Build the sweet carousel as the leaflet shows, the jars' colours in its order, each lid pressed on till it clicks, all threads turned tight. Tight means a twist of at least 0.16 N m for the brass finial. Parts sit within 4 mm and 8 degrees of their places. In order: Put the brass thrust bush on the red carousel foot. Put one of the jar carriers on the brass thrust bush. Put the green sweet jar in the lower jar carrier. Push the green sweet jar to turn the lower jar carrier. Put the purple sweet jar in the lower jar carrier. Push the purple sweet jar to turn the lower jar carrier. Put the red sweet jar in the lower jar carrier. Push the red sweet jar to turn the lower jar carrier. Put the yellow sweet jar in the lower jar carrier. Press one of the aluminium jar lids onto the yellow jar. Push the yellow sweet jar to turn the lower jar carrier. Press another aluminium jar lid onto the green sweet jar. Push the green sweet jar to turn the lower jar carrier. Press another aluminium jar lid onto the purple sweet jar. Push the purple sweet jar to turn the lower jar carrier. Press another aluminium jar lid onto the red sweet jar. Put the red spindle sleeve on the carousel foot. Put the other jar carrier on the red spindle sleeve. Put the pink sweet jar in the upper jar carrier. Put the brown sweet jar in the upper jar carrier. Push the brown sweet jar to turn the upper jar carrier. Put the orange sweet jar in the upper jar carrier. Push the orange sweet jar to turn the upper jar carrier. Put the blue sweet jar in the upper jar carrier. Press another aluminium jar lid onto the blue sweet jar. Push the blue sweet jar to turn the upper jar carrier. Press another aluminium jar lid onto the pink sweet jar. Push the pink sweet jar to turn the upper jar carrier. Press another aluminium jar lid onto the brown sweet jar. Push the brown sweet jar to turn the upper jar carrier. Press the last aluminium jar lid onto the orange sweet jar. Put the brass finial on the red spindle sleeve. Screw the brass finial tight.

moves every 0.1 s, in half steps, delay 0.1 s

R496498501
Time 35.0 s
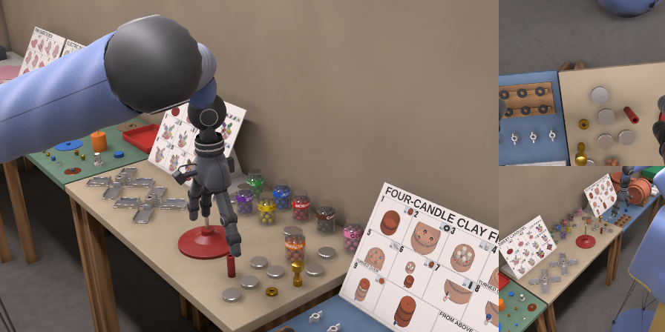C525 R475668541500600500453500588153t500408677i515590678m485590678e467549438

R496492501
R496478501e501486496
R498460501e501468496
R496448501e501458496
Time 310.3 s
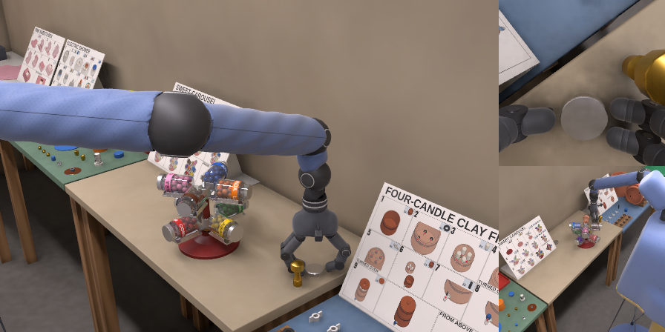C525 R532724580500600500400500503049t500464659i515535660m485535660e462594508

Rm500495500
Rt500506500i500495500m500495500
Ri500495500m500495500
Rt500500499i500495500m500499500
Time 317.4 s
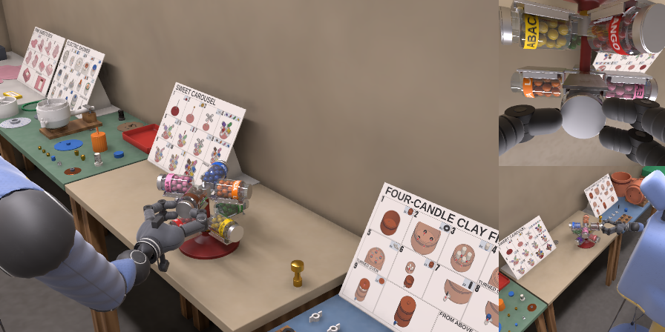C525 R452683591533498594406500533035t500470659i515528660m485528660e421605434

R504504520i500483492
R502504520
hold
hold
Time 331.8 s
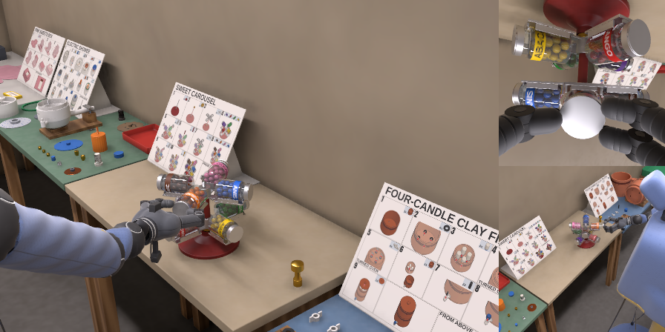C525 R451681587532524592405500533035t500470659i515527661m485528660e407594422

R500504506
R499506504504500499500
R499508504512500497500
R500508506519500492500
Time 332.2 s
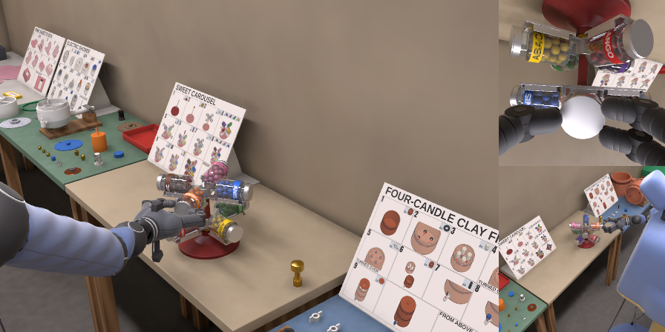C525 R451682589532523592405500533035t500470659i515527661m485528660e410595424

R499506511526500490500e542534537
R500502513528500490500
R500500513528500490500
R499498511
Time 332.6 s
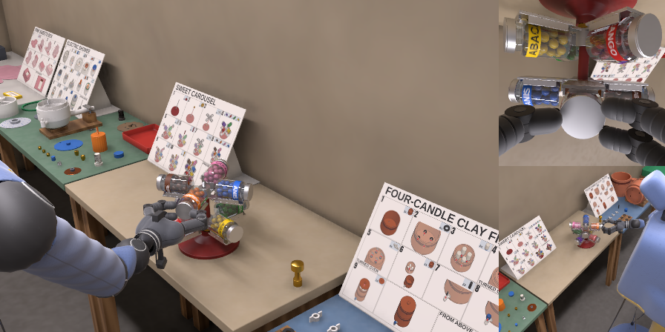C525 R452683590532508594405500532035t500470659i515527661m485528660e417600431

hold
hold
R498496507502500499500
hold
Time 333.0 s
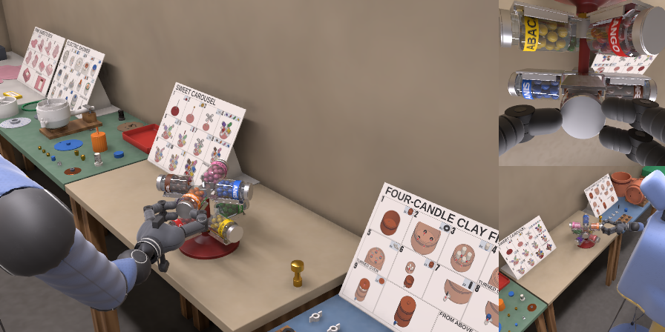C525 R452683590533500595405500533035t500470659i515527661m485528661e420603434

hold
R498496507
Rt500517491i500486494m500485493
R500502513503500497500t500520489i500484493m500483492
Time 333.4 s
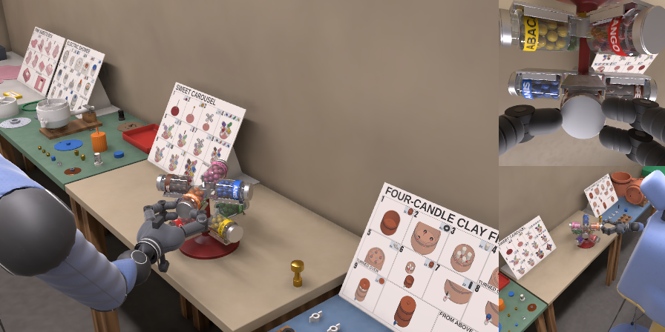C525 R452683590533500595405499533035t500470659i515527661m485528661e420604434

R501508516505500496500
R501508518506500498500t500520490i500483492m500482492
R502506520t500520491e510520514
R502506520
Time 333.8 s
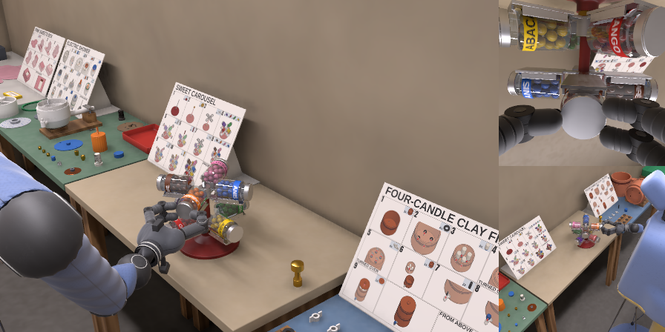C525 R452683591533496594406499533035t500470658i515528660m485528661e423606436

hold
hold
R501498510494498502500
R499492502490498503500t500515494i500487495m500486495
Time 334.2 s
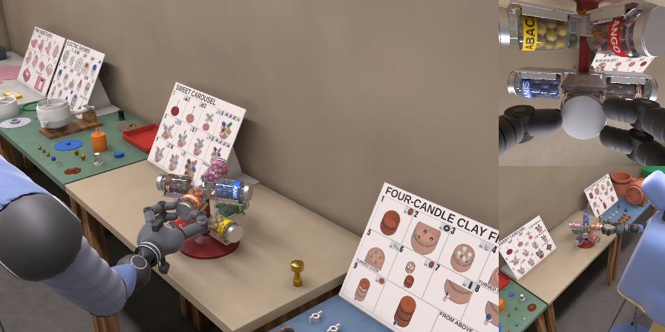C525 R452683591533496594406500533035t500470658i515528660m485528661e422607436

R496492501t500505498i500495498m500495498
Rt500499500i500501500m500501500
Rt500498500i500502500m500502500
Rt500496500i500504500m500504500
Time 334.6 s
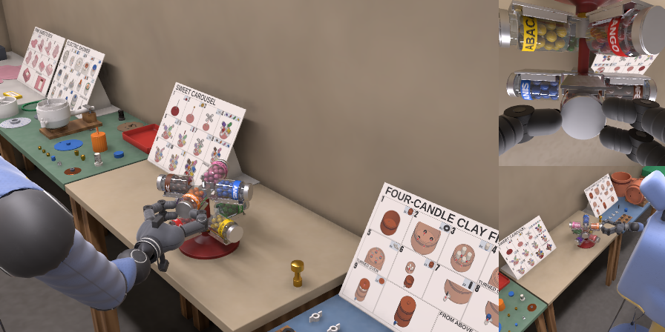C525 R452683591533500594406500533036t500470658i515528661m485529661e420604434

Rt500495501i500505500m500505500
R498496501t500495502i500506501m500506501
hold
Rm500502501
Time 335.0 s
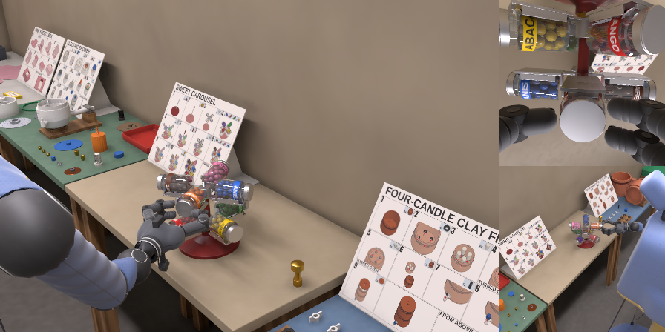C525 R452683591533500595405500533047t500464659i515534661m485534661e420604434

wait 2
R497496505
R495496512
R485496519498500501500
R475496522496500501500
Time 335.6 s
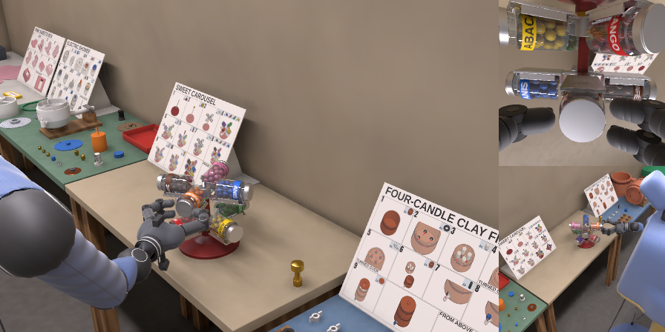C525 R452683592533500595405500533050t500463660i515535662m485536662e420604434

R460496527496500501500
R450498529496500501500
R446498531
R452496529t500500501
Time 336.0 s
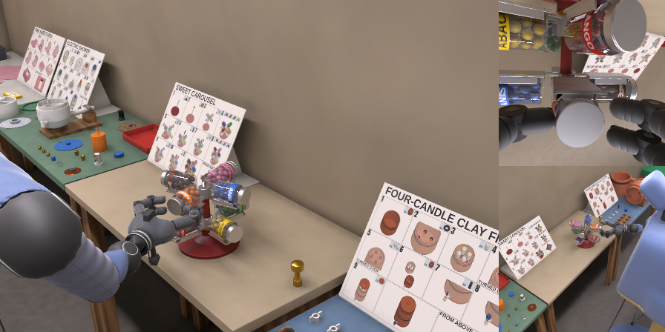C525 R445683597533503594406500533050t500463659i515535662m485536662e422606436

R467498522
R479496513
R487494498
R489492484
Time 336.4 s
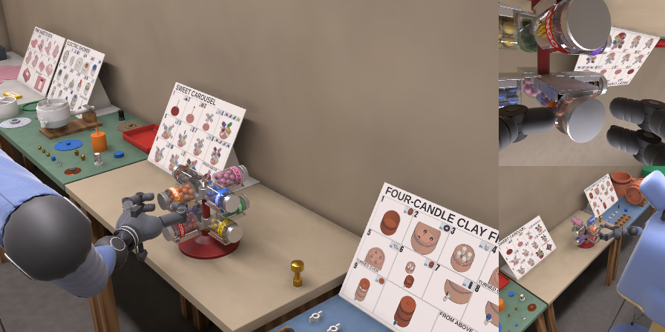C525 R438682602533503594406499533050t500463660i515535662m485536662e424609439

R489490478
R490490480
R493492490
hold
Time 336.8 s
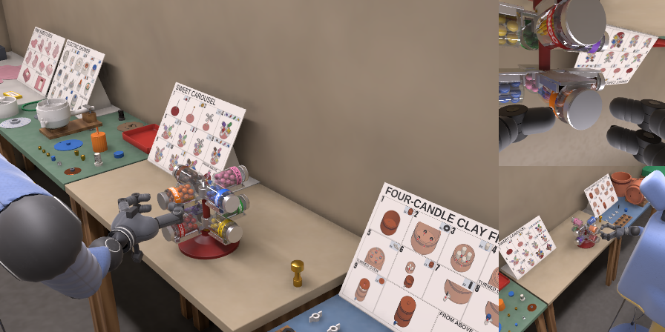C525 R436681598533503594406500533050t500463660i515535662m485536662e421607435

hold
hold
hold
Rt500493506i500507506m500507506
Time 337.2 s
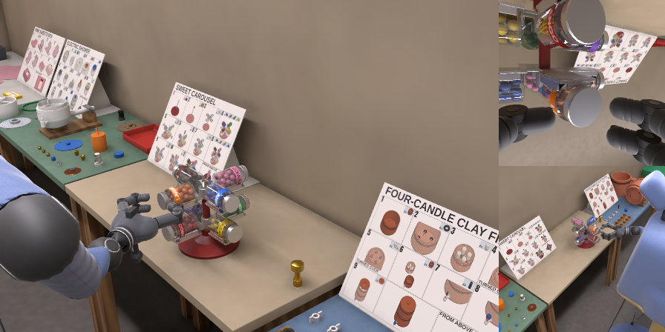C525 R436681598533503595405500533050t500463660i515535662m485536662e421607435

Rt500479515i500524515m500524515
Rt500458517i500537517m500536517
Rt500460511i500540510m500540510
Rt500469501
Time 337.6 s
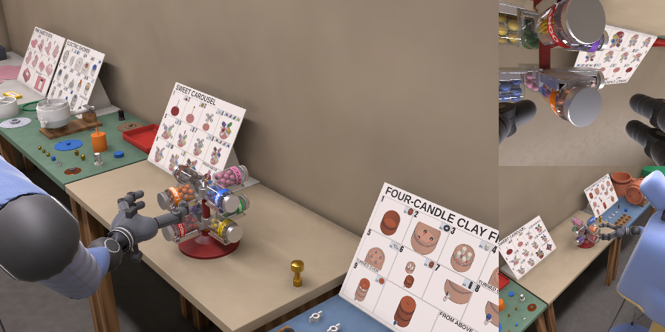C525 R436681598533503594405500533113t500431678i515567679m485567679e421607435

Rt500484497i500514499m500515498
Ri500508499m500508499
Rt500497499m500505499
hold
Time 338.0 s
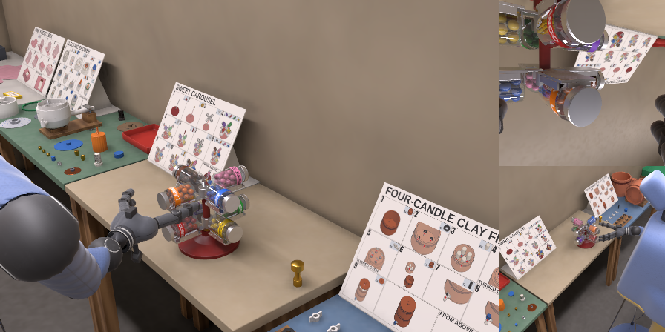C525 R436681597533503595405500533153t500409677i515589679m485590678e421607435

R498496499t500505500i500496500m500496500
R502496487494500502500t500513501i500488500m500488500
R509496474487500504500t500512500
R522494456475498507500t500510499i500490499m500490499
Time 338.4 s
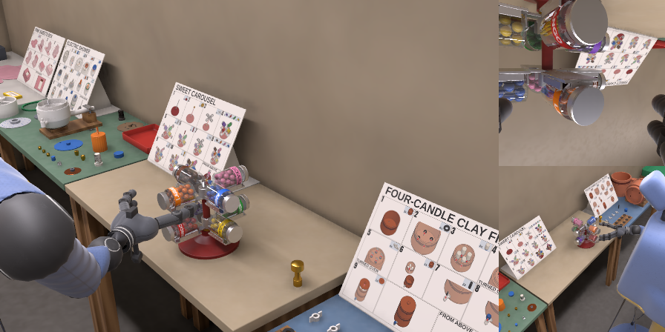C525 R437681596533506594406499533142t500417677i515581679m485581679e420606434

R537496443468498512500t500507499i500490499m500490499
R549500440464498513500t500506500i500489500m500489500
R556504444462498513500t500506500i500489500m500489500
R565504451460498514500t500506500i500488500m500488500
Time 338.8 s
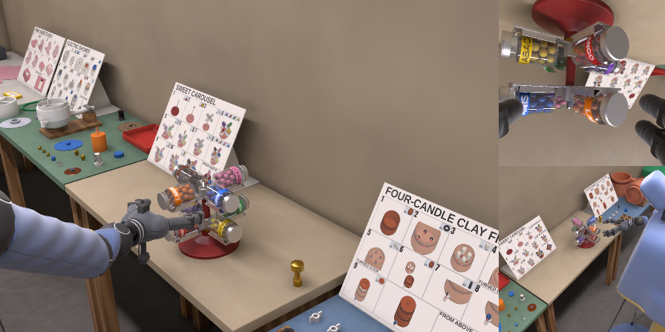C525 R445682584530529591405500532119t500427677i515569678m485569678e406593421

R568504457460498514500t500507500i500489500m500489500
R572504462460500512500t500508500i500488500m500488500
R576504467460500512500t500508500i500488500m500488500
R577504473460500512500t500509500i500488500m500488500
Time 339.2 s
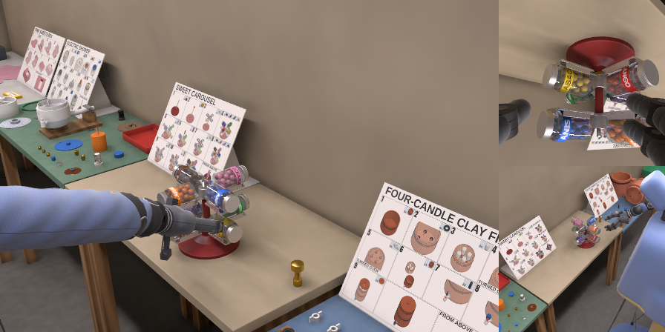C525 R461684575526555579405500532096t500436677i515554678m485554678e399588417

R577506479460498514500t500509500i500488500m500488500
R579506485460498514500t500509500i500488500m500488500
R580506489460500512500t500509500i500488500m500488500
R581506493460500512500t500511500i500495500m500495500e593516575
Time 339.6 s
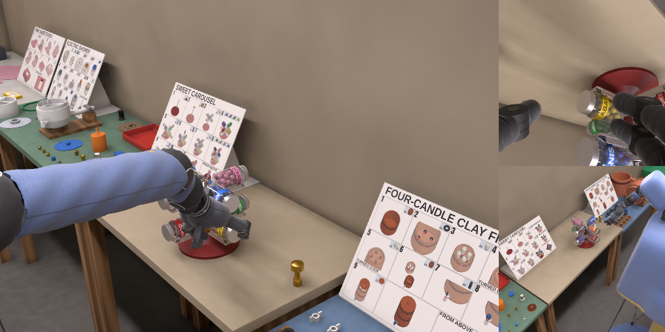C525 R478687569520576562405499531071t500447677i515540678m485540678e408590423

R580508497460498512500t500512500i500495500m500495500e602510589
R582506501460498512500t500512500i500496500m500496500e603506601
R582508503459500510500t500503500i500499500m500499500e607502614
R581510505457500511500t500507498i500492498m500492498
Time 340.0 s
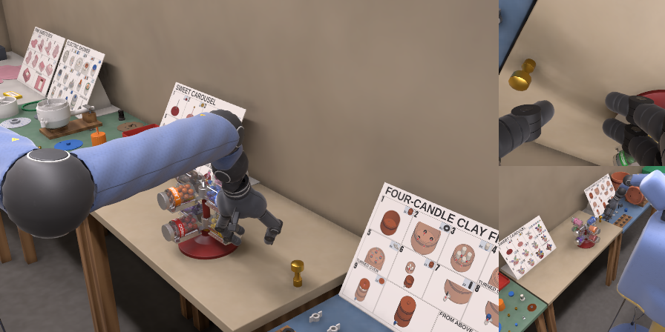C525 R498690567511593536405499530050t500461677i515533678m485533678e432592445

R581510505457498511500t500504500i500499500m500499500
R578514508460498512500t500505500
R574516509462500511500t500503500i500499500m500499500e583474646
R557514510469500507500t500502500i500501500m500501500e566462624
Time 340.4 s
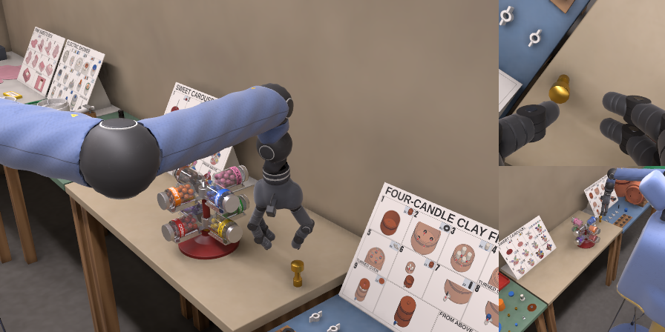C525 R515693567501599510405498530043t500466676i515531678m485531678e450589472

R538508508478498502500
R515506502485498500500e524484553
hold
hold
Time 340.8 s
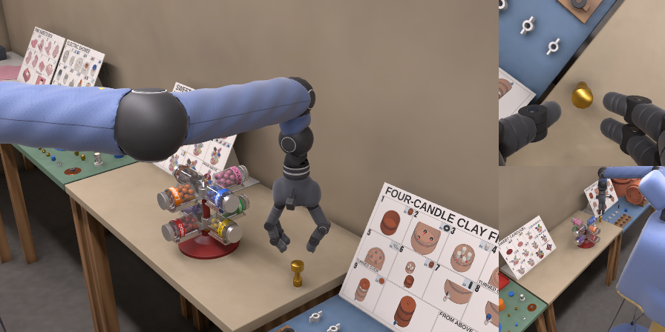C525 R520695567499600500404499529042t500467676i515531678m485531678e455585483

hold
hold
R499498502
R498506501
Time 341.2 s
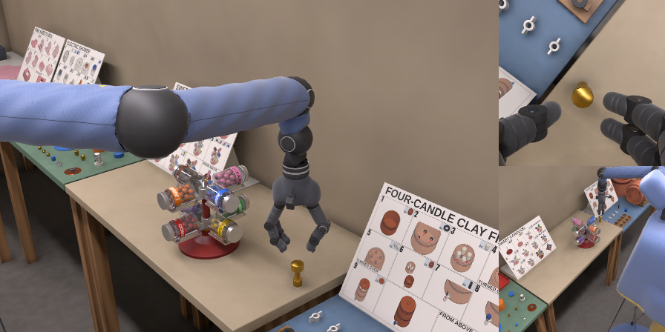C525 R520695567500600500404500529042t500467676i515531678m485531678e456584484

R498520501
R498534501e505490517
R498544501e508480519
R499542502e507490517
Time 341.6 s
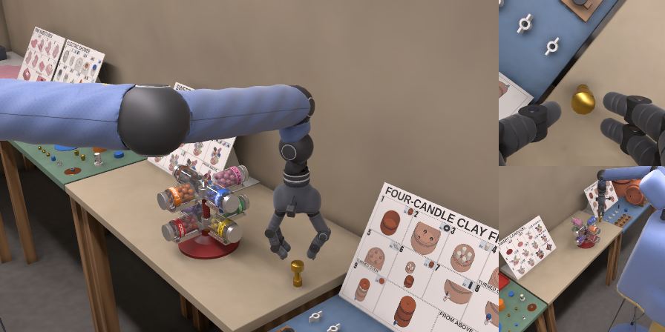C525 R520701567500600499404500529043t500467676i515531678m485531678e456584486

R496538501e505508511
R498526499
R498516499
R496508499
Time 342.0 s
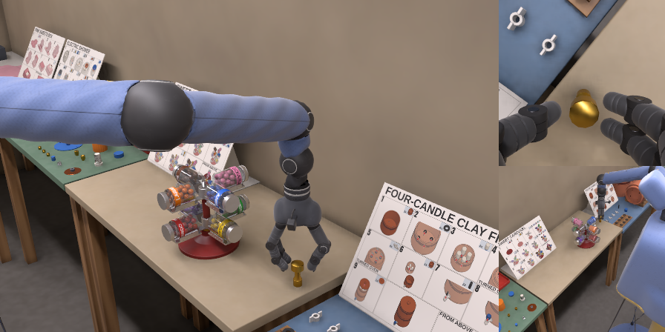C525 R520709567500600499404500529043t500467676i515531678m485531678e457584488

R496502501
hold
Rt500503500i500496500m500496500
Rt500504500
Rt500504500i500496500m500496500
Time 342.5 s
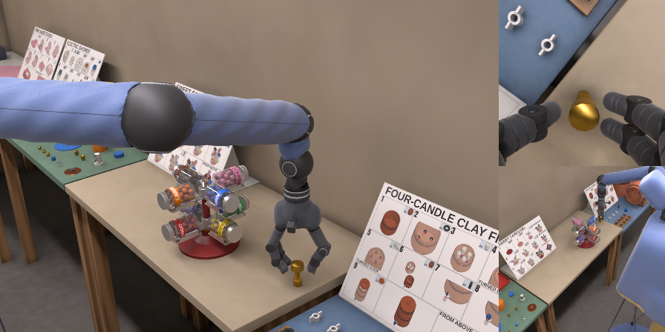C525 R520710568500600500404500529041t500467676i515531678m485531678e457584488

Rt500504500i500496500m500496500
Rt500504500i500496500m500496500
Rt500504500i500496500m500496500
Rt500504500i500496500m500496500
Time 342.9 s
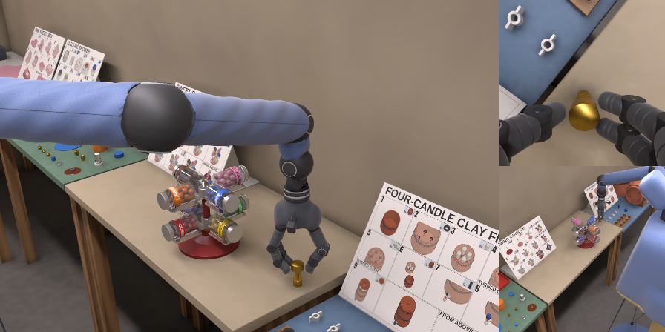C525 R520710568500600500404500529029t500473676i515525678m485525678e457584488

Rt500504500i500496500m500496500
Rt500504500i500496500m500496500
Rt500501500i500499500m500499500
Rt500505498i500496499m500496499
Rt500510496i500493497m500493497
Rt500511496i500492497m500491497
Rt500511496i500491497m500491497
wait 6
R496494501
hold
hold
